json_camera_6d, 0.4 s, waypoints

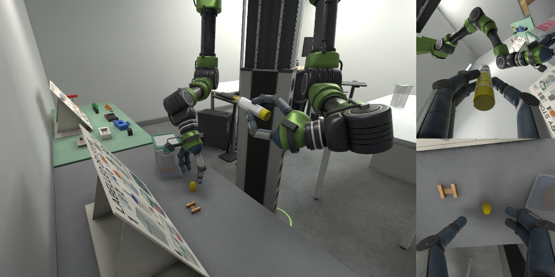R -52 115 718, 0 92 39, -57 -32 76, 68, tips 0 -43 146, 12 42 147, -12 42 147. L 116 -72 540, -59 -49 64, -61 79 5, 16, tips 0 16 144, 12 -17 146, -12 -15 146. Base. Camera 457, -1 -92 -39
{"right": {"position": [-0.052, 0.115, 0.718], "rotation": [-0.821, 0.225, -0.524, -0.571, -0.318, 0.757], "gripper": 0.068, "thumb": [0.000, -0.043, 0.146], "index": [0.012, 0.042, 0.147], "middle": [-0.012, 0.042, 0.147]}, "left": {"position": [0.116, -0.072, 0.540], "rotation": [0.534, 0.355, 0.767, -0.606, 0.794, 0.054], "gripper": 0.016, "thumb": [0.000, 0.016, 0.144], "index": [0.012, -0.017, 0.146], "middle": [-0.012, -0.015, 0.146]}, "base": [0.000, 0.000, 0.000]}

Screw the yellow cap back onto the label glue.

{"right": {"position": [-0.052, 0.138, 0.728], "rotation": [-0.821, 0.226, -0.523, -0.570, -0.319, 0.757], "gripper": 0.045, "thumb": [0.000, -0.030, 0.146], "index": [0.012, 0.030, 0.147], "middle": [-0.012, 0.030, 0.147]}, "left": {"position": [0.116, -0.072, 0.540], "rotation": [0.534, 0.355, 0.768, -0.606, 0.793, 0.055], "gripper": 0.001, "thumb": [0.000, -0.003, 0.135], "index": [0.012, 0.000, 0.139], "middle": [-0.012, -0.001, 0.140]}, "base": [0.000, 0.000, 0.001]}
